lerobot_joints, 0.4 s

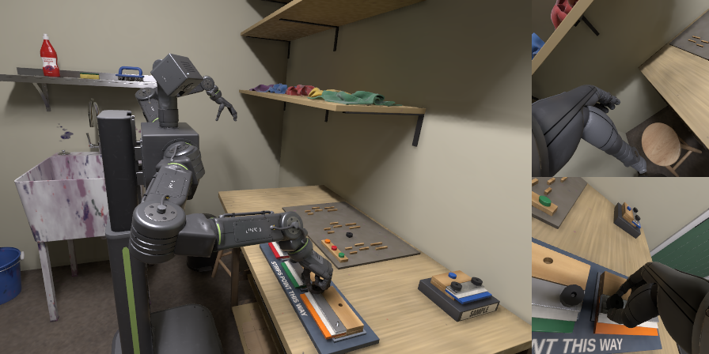R joints 107 114 -119 122 48 -55 51, 356 -514 59, 0 0 -100, 87 -50 0, 10, tips 12 23 105, 14 55 105, 6 37 59, -9 35 52, -18 34 47. L joints 38 119 -15 109 115 -69 10, 378 448 373, 0 0 -100, -100 0 0, 81, tips 13 10 103, 18 -89 104, 3 -90 105, -11 -90 102, -24 -88 86. Torso joints 667. Base. Camera -37 -1017 559, 39 87 -31, 92 -39 6
{"right_j1.pos": 106.7, "right_j2.pos": 114.0, "right_j3.pos": -119.4, "right_j4.pos": 121.9, "right_j5.pos": 48.1, "right_j6.pos": -55.3, "right_j7.pos": 51.5, "right_grip.pos": 13, "right_thumb_x.pos": 11.8, "right_thumb_y.pos": 23.2, "right_thumb_z.pos": 104.6, "right_index_x.pos": 13.6, "right_index_y.pos": 54.6, "right_index_z.pos": 105.5, "right_middle_x.pos": 5.6, "right_middle_y.pos": 37.3, "right_middle_z.pos": 58.8, "right_ring_x.pos": -8.7, "right_ring_y.pos": 35.0, "right_ring_z.pos": 52.0, "right_little_x.pos": -17.9, "right_little_y.pos": 33.8, "right_little_z.pos": 46.9, "left_j1.pos": 38.4, "left_j2.pos": 118.9, "left_j3.pos": -15.3, "left_j4.pos": 108.7, "left_j5.pos": 114.8, "left_j6.pos": -69.4, "left_j7.pos": 9.9, "left_grip.pos": 100, "left_thumb_x.pos": 12.6, "left_thumb_y.pos": 10.4, "left_thumb_z.pos": 103.3, "left_index_x.pos": 17.7, "left_index_y.pos": -89.1, "left_index_z.pos": 104.2, "left_middle_x.pos": 3.4, "left_middle_y.pos": -89.6, "left_middle_z.pos": 105.2, "left_ring_x.pos": -10.5, "left_ring_y.pos": -90.1, "left_ring_z.pos": 102.1, "left_little_x.pos": -23.6, "left_little_y.pos": -87.9, "left_little_z.pos": 85.7, "t1.pos": 666.8, "forward.pos": 0.0, "left.pos": 0.0, "turn_left.pos": 0.0}

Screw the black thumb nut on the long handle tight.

{"right_j1.pos": 106.7, "right_j2.pos": 114.0, "right_j3.pos": -119.4, "right_j4.pos": 122.0, "right_j5.pos": 48.1, "right_j6.pos": -55.4, "right_j7.pos": 51.5, "right_grip.pos": 22, "right_thumb_x.pos": 8.9, "right_thumb_y.pos": 19.0, "right_thumb_z.pos": 104.4, "right_index_x.pos": 15.4, "right_index_y.pos": 59.3, "right_index_z.pos": 105.6, "right_middle_x.pos": 5.6, "right_middle_y.pos": 37.3, "right_middle_z.pos": 58.5, "right_ring_x.pos": -8.7, "right_ring_y.pos": 34.9, "right_ring_z.pos": 51.6, "right_little_x.pos": -17.8, "right_little_y.pos": 33.8, "right_little_z.pos": 46.4, "left_j1.pos": 38.4, "left_j2.pos": 118.9, "left_j3.pos": -15.3, "left_j4.pos": 108.8, "left_j5.pos": 114.8, "left_j6.pos": -69.4, "left_j7.pos": 9.9, "left_grip.pos": 100, "left_thumb_x.pos": 12.6, "left_thumb_y.pos": 10.4, "left_thumb_z.pos": 103.3, "left_index_x.pos": 17.7, "left_index_y.pos": -89.1, "left_index_z.pos": 104.2, "left_middle_x.pos": 3.4, "left_middle_y.pos": -89.6, "left_middle_z.pos": 105.2, "left_ring_x.pos": -10.5, "left_ring_y.pos": -90.1, "left_ring_z.pos": 102.1, "left_little_x.pos": -23.6, "left_little_y.pos": -87.9, "left_little_z.pos": 85.7, "t1.pos": 666.9, "forward.pos": -0.2, "left.pos": 0.2, "turn_left.pos": 0.0}
